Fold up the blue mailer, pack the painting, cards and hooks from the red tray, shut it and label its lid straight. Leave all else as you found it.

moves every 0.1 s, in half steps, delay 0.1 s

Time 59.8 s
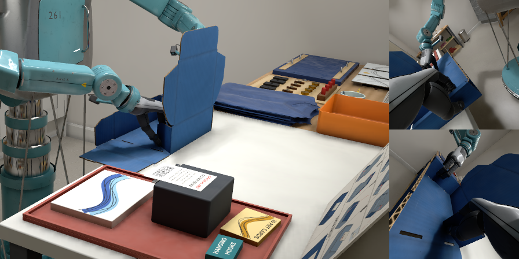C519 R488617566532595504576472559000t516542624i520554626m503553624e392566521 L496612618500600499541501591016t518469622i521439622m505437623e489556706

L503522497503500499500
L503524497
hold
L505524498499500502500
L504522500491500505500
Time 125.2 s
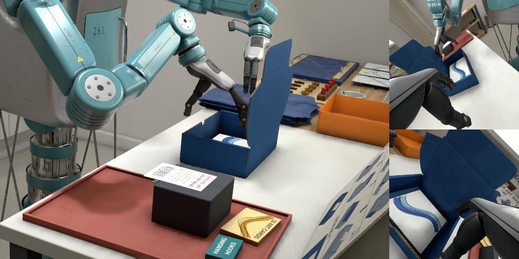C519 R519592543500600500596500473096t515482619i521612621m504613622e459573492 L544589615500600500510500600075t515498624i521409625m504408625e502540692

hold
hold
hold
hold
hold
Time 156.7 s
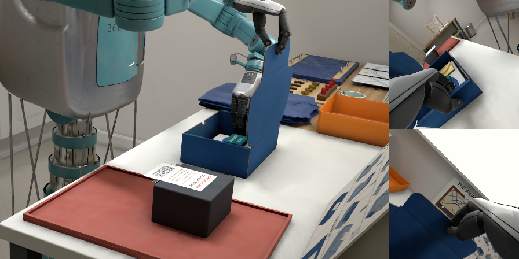C519 R549551551530594487586467461000t516541624i523552626m505554625e476528506 L539609593500600500538500592005t516462624i521443625m504442625e532553682

R497500501497500497500 Lm500509496
R492500503497500492500 Lt502477490
R486504507493500486500
R478506511489500478500
R473510513485500472500
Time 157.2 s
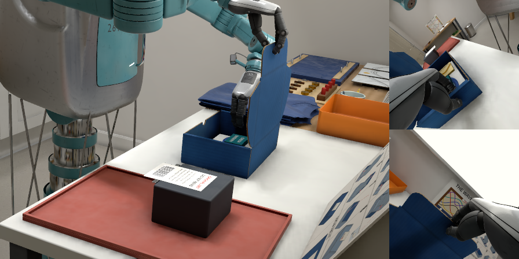C519 R548551552537591483583459462000t516540624i523552626m505554625e476529505 L539610593500600500538500592004t515462624i520444625m504443625e532553682

R471516514484500470500e496514498
R471520512483500467500e497516501
R473526513483500467500e500522504
R476532512483500467500e503528510
R478542511481500466500e504534512
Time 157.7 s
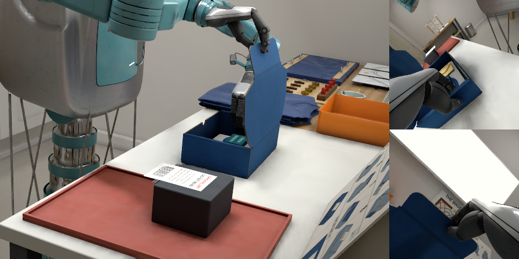C519 R541553555562573472566432469000t516541624i523553626m505554625e475533505 L539610593500600500538500592004t515462624i520444625m504443625e532553682

R481550510480500464500e504540517
R484554507480500464500e499556519
R492554503482500465500e489572517
R497552503481500466500e481578516
R500550500481500466500e474578515
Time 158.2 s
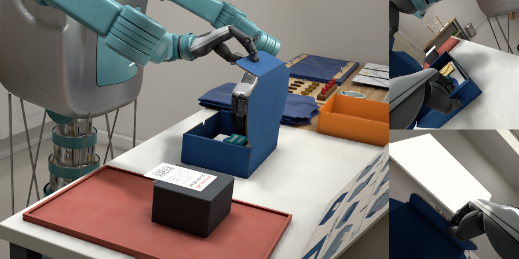C519 R537561557582543463538410481000t516541624i523553626m505554625e475544509 L539610593500600500538500592004t515462624i520444625m504443625e532553682

R503550499479500466500e472574517
R503546499482500469500e472566517
R503540499487500478500e474554515
R505532498492500488500e480536511
Re490518504
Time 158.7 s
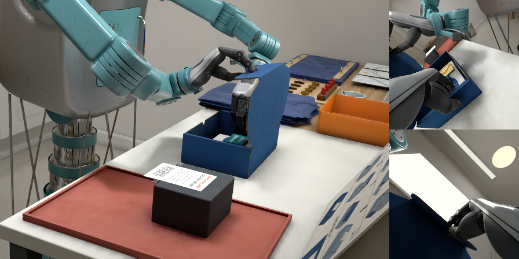C519 R537568557590511459509401494000t516541624i524554627m505555625e469561513 L539609593500600500538500592004t515462624i520444625m504443625e532553682

R503518499
hold
hold
R505498498506500522500t502520492i496485494m500492497e488502487 Lt502482493i500511496m500507497
R505480498514500536500t500507498i498495498m500497499e480502479 Lt501494498i500504499m500502499
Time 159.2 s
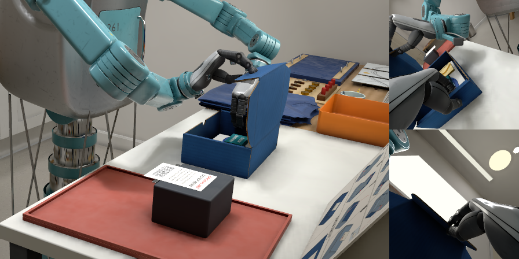C519 R538568556591509459508400495000t516541624i523554627m505556625e468563514 L539609593500600500538500592004t515462624i520444625m504443625e532553682

R503472497517500537500t500499500i501500500m500501500e480504479 Lt500501500i500499500m500499500
R503468497515500532500i502501500m500502500e484504487 Lt500501500m500499500
R501468498511500526500t500498500i501502500m500503500 Lt500501500i500498500m500498500
R500468500508500523500t500498500i500502500m500503500 Lt500502500i500498500m500498500
R497470501508500518500t500494500i500507499m500505500 Lt500506500i500494500m500495500
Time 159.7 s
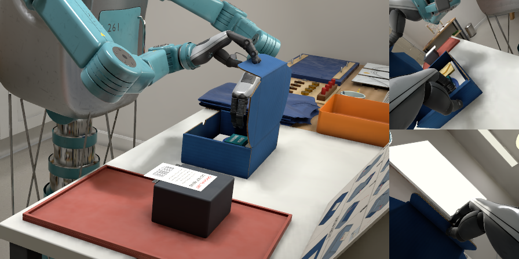C519 R538561556584538462535408484004t516538625i524557627m505558625e464563510 L539609593500600500538500592009t515465624i521441625m504440625e532553682

R494470504508500516500t500489500i499514499m500510500e503500503 L500498500t500511500i500490500m500491500
R485472511508500516500t500488500i498513499m500511500e499516513 L500490500t500509500i500492500
R479474515507500514500i498507499m500507500e500522522 L500480500
R478476517507498514500i499501500e505512519 L500464500
R479478513508492518500m499500500 L500454500
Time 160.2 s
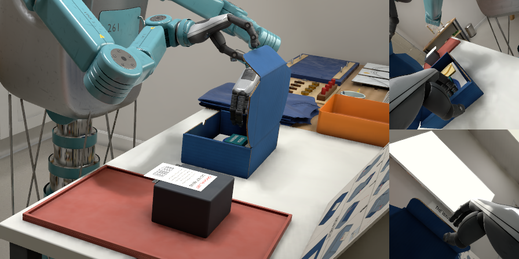C519 R535555558578552465547414478029t515526625i522571626m505569625e465565512 L539607593500600500538500592029t515475624i521431625m504431625e532552683

R482480501506470528500 L500448500
R485482490504446538500 L502448501
R486484481503432540500 L505454504500502500500
R487488479502426538500e413414385 L506464511499504502500
R487490479503426536500i499499500e410402398 L510468517497504503500
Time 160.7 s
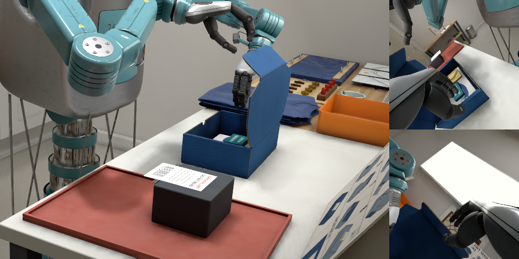C519 R530550559566575495575434501030t515525625i522570626m504569625e457558499 L540594594500600499539500592029t515475624i521431625m504431625e534547684

R488490476501434529500e417400423 L514468523494506504500
R490492472501440524500 L518468529494510504500
R489496463501448520500 L520472530494512504500
R487500447498456514500 L519476527494512504500
R483504435498462510500 L518478525494510504500
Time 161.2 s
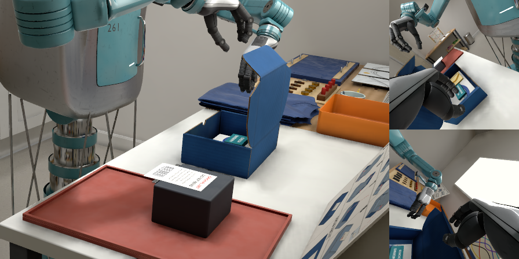C519 R525550553540588523576453545029t515525625i521569626m504569625e439535480 L544585600497600494546507588029t515475624i521431625m504431625e533544688

R480504432499464508500e460476488 L518478525494510504500
R476508426496458509500e473494493 L518476525494514504500
R471514413494450509500 L520472525493518506500
R469516407493444506500 L523470522493520506500
R477518424494440500500 L523470513492522503500
